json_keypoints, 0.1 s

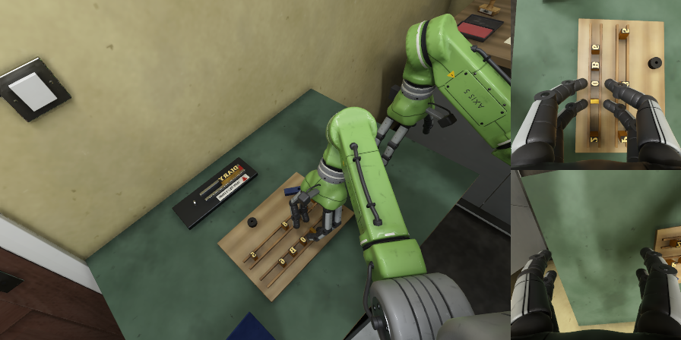R 420 -184 130, 0 0 -100, 0 100 0, 126, tips 18 -74 147, 18 74 147, -18 74 147, -18 -74 147. L 411 111 70, -4 44 -89, 99 13 2, 24, tips 18 20 147, 18 -20 146, -18 -20 147, -18 20 147. Base. Camera 175 308 703, 56 -25 -79, -57 -81 -16
{"right": {"points": [420.7, -184.1, 249.7, 420.4, -257.1, 129.7, 420.4, -111.0, 129.8], "thumb": [18.4, -73.8, 146.7], "index": [18.4, 73.7, 146.7], "middle": [-18.4, 73.7, 146.7], "ring": [-18.4, -73.7, 146.7]}, "left": {"points": [416.6, 57.7, 177.8, 433.2, 113.8, 70.7, 389.6, 108.2, 70.1], "thumb": [18.4, 19.9, 146.8], "index": [18.4, -20.0, 146.4], "middle": [-18.4, -20.0, 146.6], "ring": [-18.4, 20.2, 146.7]}, "base": [0.0, 0.0, 0.000]}

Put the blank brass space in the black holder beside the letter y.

{"right": {"points": [421.0, -183.7, 249.7, 420.8, -256.8, 129.8, 420.8, -110.7, 129.7]}, "left": {"points": [415.5, 56.8, 173.4, 430.7, 113.0, 66.3, 387.3, 107.3, 66.0], "thumb": [18.4, 19.2, 146.5], "index": [18.4, -19.3, 146.3], "middle": [-18.4, -20.0, 146.7], "ring": [-18.4, 20.3, 146.5]}, "base": [0.0, -0.1, 0.000]}
